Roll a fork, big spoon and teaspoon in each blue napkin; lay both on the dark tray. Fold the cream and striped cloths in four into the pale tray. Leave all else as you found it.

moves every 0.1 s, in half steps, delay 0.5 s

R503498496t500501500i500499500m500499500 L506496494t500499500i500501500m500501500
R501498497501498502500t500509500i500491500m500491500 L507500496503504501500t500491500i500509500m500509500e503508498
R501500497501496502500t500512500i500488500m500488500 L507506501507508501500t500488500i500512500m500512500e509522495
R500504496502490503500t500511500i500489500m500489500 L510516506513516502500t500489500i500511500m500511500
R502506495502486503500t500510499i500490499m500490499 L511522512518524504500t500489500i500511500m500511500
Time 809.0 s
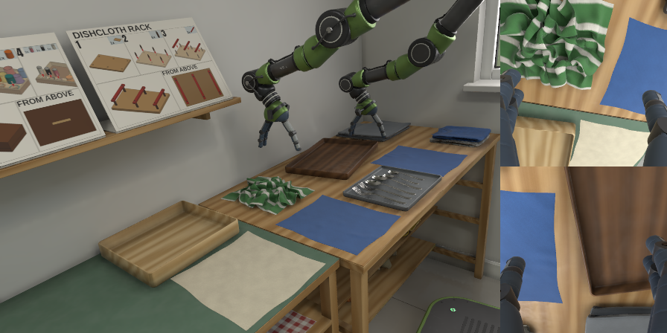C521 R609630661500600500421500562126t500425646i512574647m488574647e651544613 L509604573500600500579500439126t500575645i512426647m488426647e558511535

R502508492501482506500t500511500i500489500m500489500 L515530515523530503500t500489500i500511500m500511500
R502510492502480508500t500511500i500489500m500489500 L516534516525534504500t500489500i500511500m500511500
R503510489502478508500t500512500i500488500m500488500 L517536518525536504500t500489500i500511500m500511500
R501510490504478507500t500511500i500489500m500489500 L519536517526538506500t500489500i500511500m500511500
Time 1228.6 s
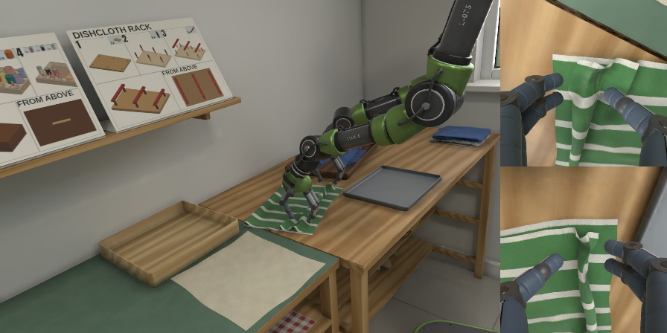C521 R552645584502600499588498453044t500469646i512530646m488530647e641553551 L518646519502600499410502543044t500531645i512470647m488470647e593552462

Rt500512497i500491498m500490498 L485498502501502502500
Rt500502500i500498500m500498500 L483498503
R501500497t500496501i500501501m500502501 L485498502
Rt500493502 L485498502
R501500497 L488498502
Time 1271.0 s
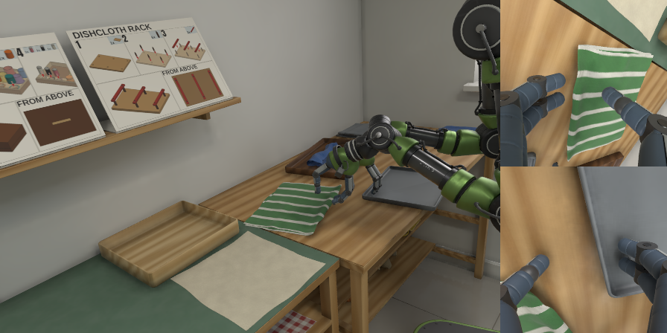C521 R581653574502600498569498428075t500453645i512544646m488546647e675609540 L538625509461590517417457537040t500529645i512472646m488472646e626607428

R500504500i500499500
R500498500i500500501
R499490503i500501500
R499478503m500496500
R498466501m500500499
R500454500502500503500i500501500m500503500
R502450499506500506500m500504500
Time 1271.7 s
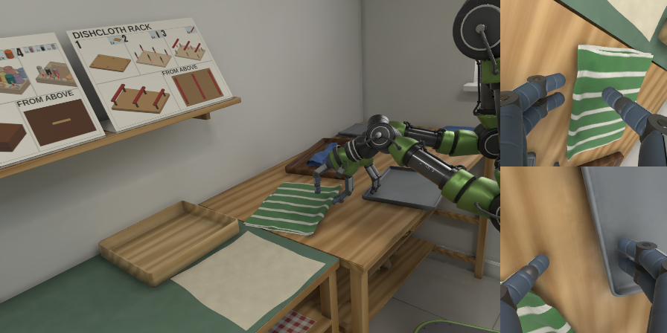C521 R581653575502600498569497428075t500453645i512544647m488546647e674609540 L538625509461590517417457537040t500529645i512472646m488472646e626607428

R505448497507498508500
R505448497508498507500
R506446494508498507500
R506448494509498509500
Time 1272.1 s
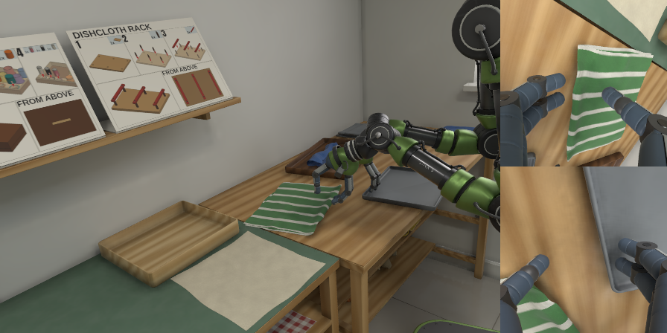C521 R580650575502600499569498427073t500453645i512545647m488542647e673609540 L538625509461590517417457537040t500529645i512472646m488472646e626607428

R508448493509498509500
R510448492508498510500
R511450491507498508500
R511454491507498508500
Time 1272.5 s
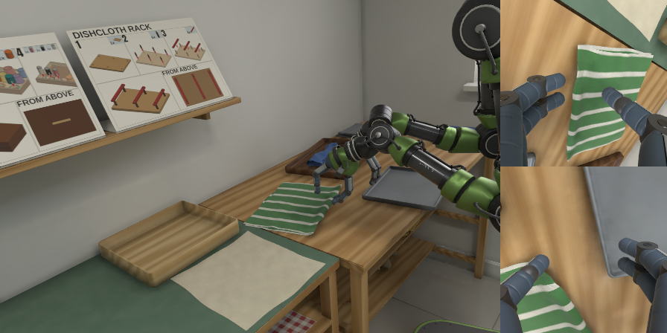C521 R580642575498600502569503428075t500453645i512545647m488545647e674609540 L538625509461590517417457537040t500529645i512472646m488472646e626607428

R510462492506498506500
R509470495505498504500
R507480496504500503500
hold
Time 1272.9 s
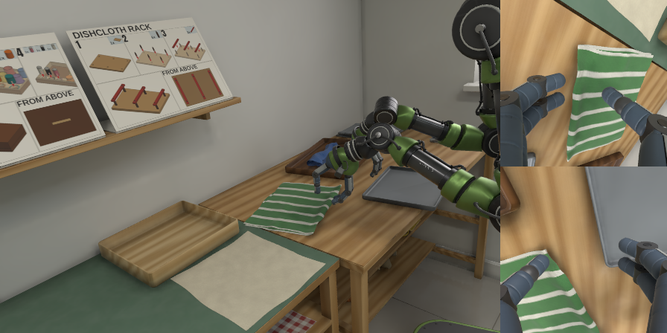C521 R581634574494600507570509429075t500453645i512545647m488546647e677608540 L538625509461590517417457537040t500529645i512472646m488472646e626607428

hold
hold
hold
R503504494501498502500t500508500i500492500m500492500
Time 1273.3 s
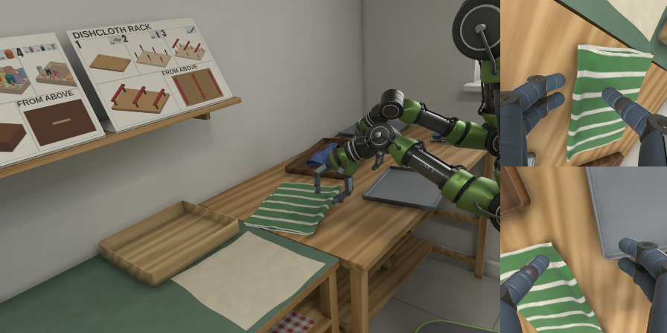C521 R582627573490599510570514430075t500453645i512545647m488546647e679608540 L538625509461590517417457537040t500529645i512472646m488472646e626607428

R507510487502496503500t500512500i500489500m500488500
R511518478506496506500t500512500i500489500m500488500
R515522473508494510500t500512500i500488500m500488500
R515528469510494510500t500505500i500496500m500497500
R516532471511492512500t500505499i500495499m500496499
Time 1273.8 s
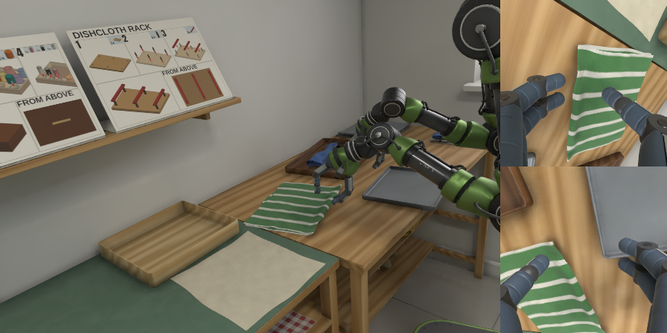C521 R583626573489599511570515430075t500453645i512545647m488546647e679608540 L538625509461590517417457537040t500529645i512472646m488472646e626607428

R512536473511492512500t500503500i500496500m500496500
R511538475510492513500t500505500i500494500m500495500
R508538477510492513500m500495500
R507540480510492513500t500506499i500495499m500495499
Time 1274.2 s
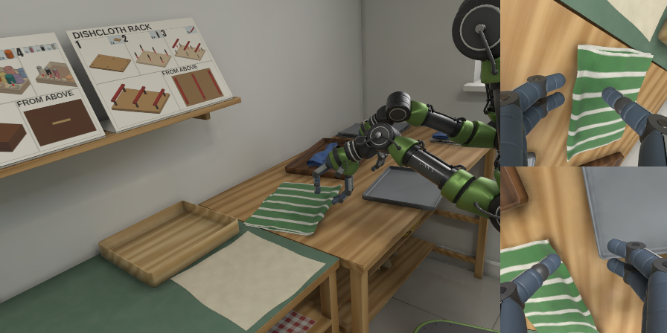C521 R584629570486598514571520432047t500468646i512532647m488532647e684607541 L538625509461590517417457537040t500529645i512472646m488472646e626607428

R504540486511492512500t500501500i500499500m500499500
R501540490511494512500m500499500
R499542494510496510500
R495544496509498511500
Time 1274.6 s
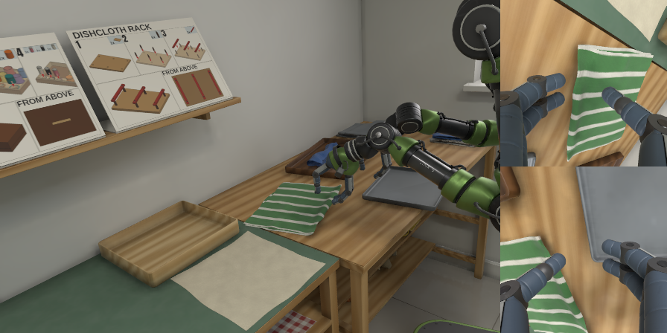C521 R586635566479596519572528437038t500472645i512527647m488527647e694604543 L538625509461590517417457537040t500529645i512472646m488472646e626607428

R495542498508498510500
R494538501505500509500
R491528505
R490520506502500503500
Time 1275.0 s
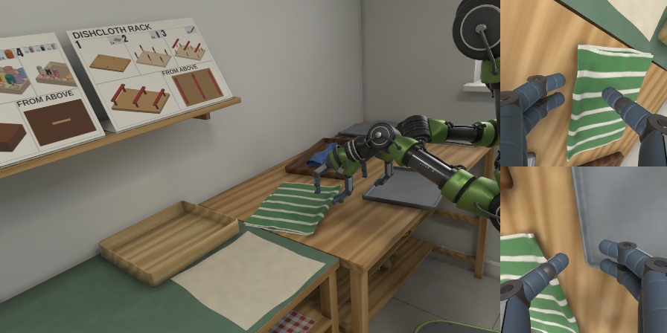C521 R586641564471593523572537442033t500475645i512525647m488525646e700601546 L538625509461590517417457537040t500529645i512472646m488472646e626607428

R491510505
hold
R498500501
hold
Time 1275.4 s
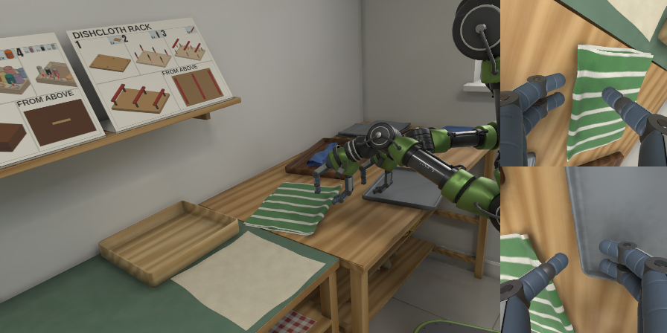C521 R585648564467590527571543444033t500474645i512525647m488525646e702601548 L538625509461590517417457537040t500529645i512472646m488472646e626607428

hold
hold
hold
R498500501
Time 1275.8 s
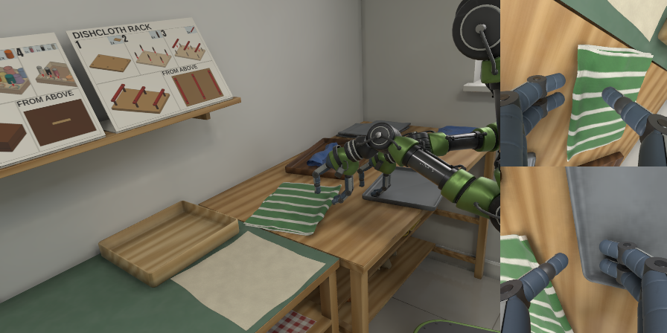C521 R584650565466590527570544444033t500474645i512525647m488525646e701601547 L538625509461590517417457537040t500529645i512472646m488472646e626607428

R497500502
R493500504
R491498505500502500500
R488498507
R489498509
R489500509500502500500
R490500508
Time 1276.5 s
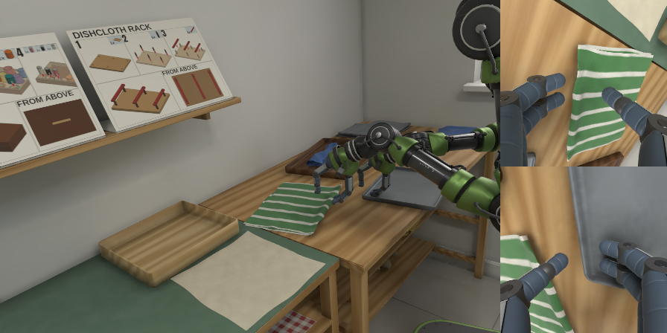C521 R583650565466590527570544444033t500474645i512525647m488525646e701601547 L538625509461590517417457537040t500529645i512472646m488472646e626607428

R488500507500502500500
R488498507
R488498507500502500500
R488498507
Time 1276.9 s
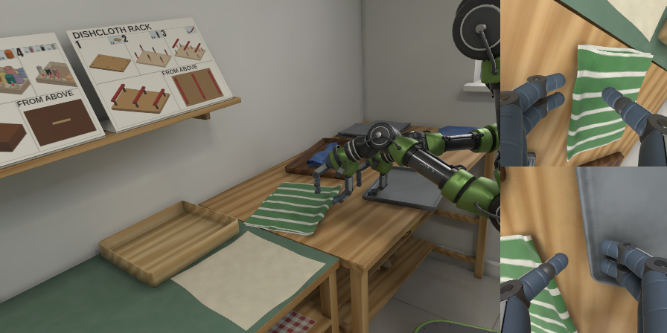C521 R581650566466590528570544443033t500474645i512525647m488525646e699602546 L538625509461590517417457537040t500529645i512472646m488472646e626607428

R489500509
R489500509500502500500
R489500509
R488498507
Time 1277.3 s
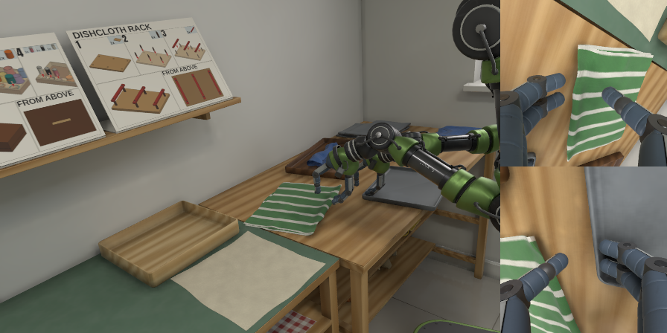C521 R579650567466590528569544442033t500474645i512525647m488525646e697603545 L538625509461590517417457537040t500529645i512472646m488472646e626607428

R488498507500502500500
R488500507
R488500507
R489500509500502500500
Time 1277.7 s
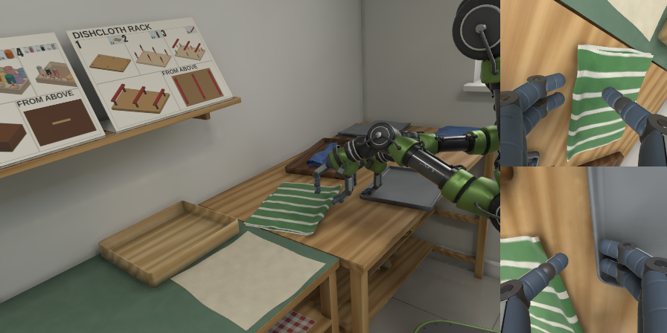C521 R578650569467590528569544442034t500474645i512525647m488525647e695604544 L538625509461590517417457537040t500529645i512472646m488472646e626607428

R489498509
R489498509
R489498509501502502500
R488500507
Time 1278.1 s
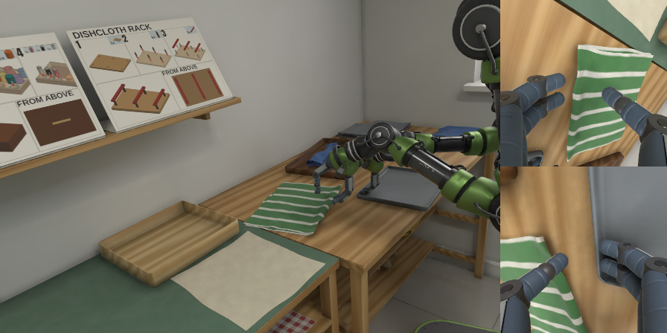C521 R576650570467590528568543441034t500474645i512525647m488525647e692604543 L538625509461590517417457537040t500529645i512472646m488472646e626607428

R488500507
R488498507500502500500
R489498509
R489498509m500501500
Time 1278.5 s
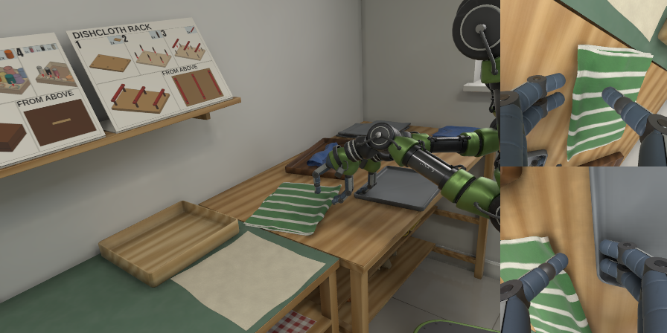C521 R573650571467590528568543441034t500474645i512525647m488525647e690605543 L538625509461590517417457537040t500529645i512472646m488472646e626607428

R490500508500502500500m500501500
R490500506m500500501
R490500506500502500500m500499500
R490498506m500499500
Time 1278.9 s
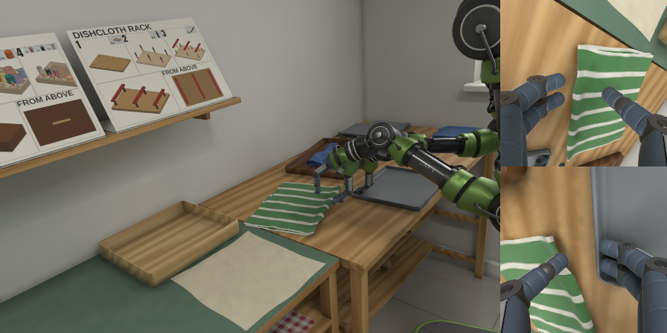C521 R571650573467590529567544440034t500474645i512525647m488525647e688606543 L538625509461590517417457537040t500529645i512472646m488472646e626607428

R491498505500502500500
hold
hold
hold
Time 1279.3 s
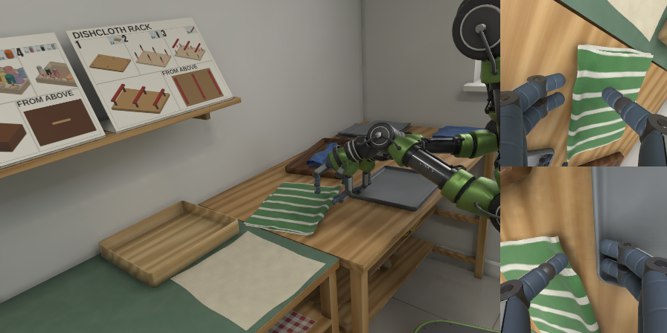C521 R570650574468590529566544439034t500474645i512525647m488526647e686606542 L538625509461590517417457537040t500529645i512472646m488472646e626607428

hold
hold
L501500502502498499500
L503500505505498497500
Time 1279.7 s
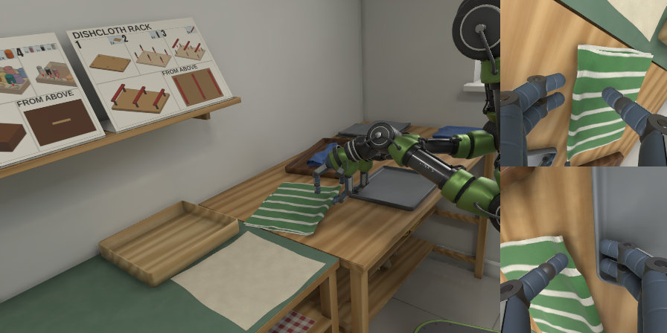C521 R568650575468590529566543439034t500474645i512525647m488525647e684607542 L538625509461590517417457537040t500529645i512472646m488472646e626607428

L503500510510496494500
L505498513514494492500
L505498518519490489500
L506498524524488486500
L505498529528486484500
L505496534533484481500
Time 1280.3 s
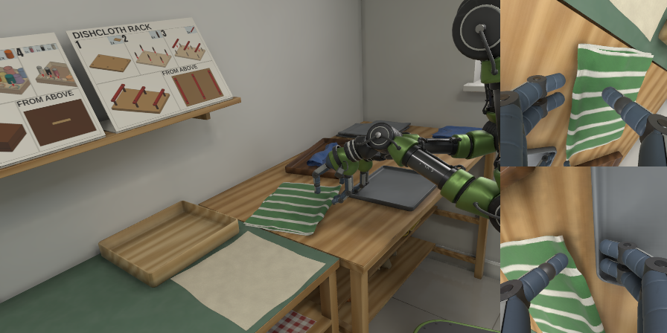C521 R568650575468590529566544439034t500474645i512525647m488525647e684607542 L538625510462591518417458536040t500529645i512472646m488472646e625607428

L505492538537480480500
L505490541541478475500
L503486546546476472500
L502482549550474470500
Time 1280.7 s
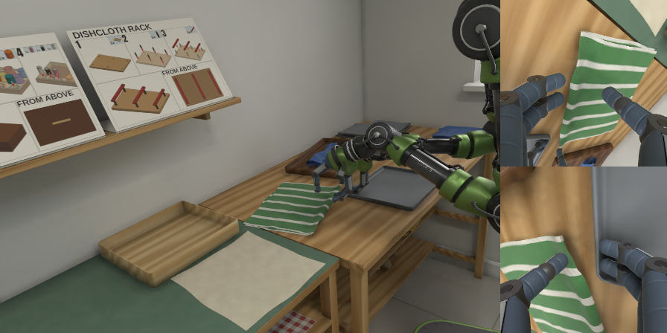C521 R568650575468590529566544439034t500474645i512525647m488525647e684607542 L539625513466590526413459527040t500529645i512472646m488472646e625607429

L499476551553472468500
L495470553557470466500
L491462553560466464500
L487458555564464462500
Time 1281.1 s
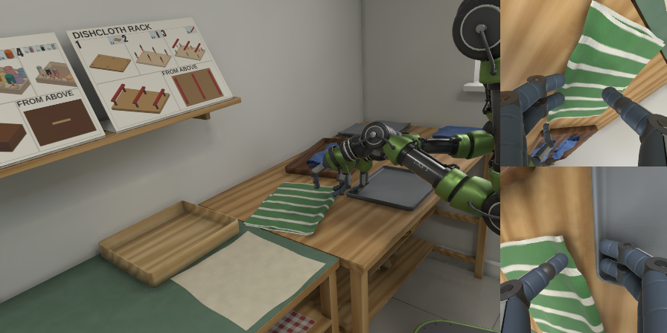C521 R568650575468590529566544439034t500474645i512525647m488525647e684607542 L540624520473587541406466509040t500529645i512472646m488472646e624608431

L482452554566462458500
L475446550568460458500
L468442545571458456500
L460438539572454453500
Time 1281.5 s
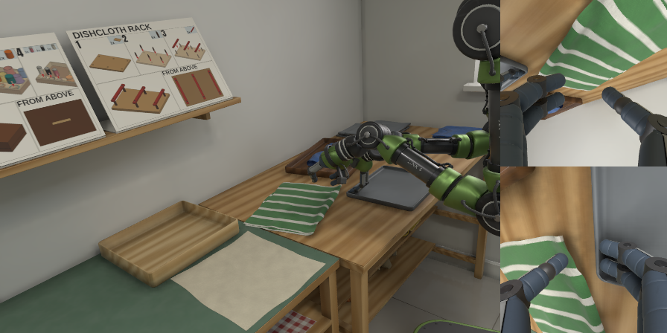C521 R568650575468590529566544439034t500474645i512525647m488525647e684607542 L539620529479576562402484486040t500529645i512472646m488472646e622608434

L454436533576454451500
L447434525576452448500
L441434517576450448500
L435436507577448445500
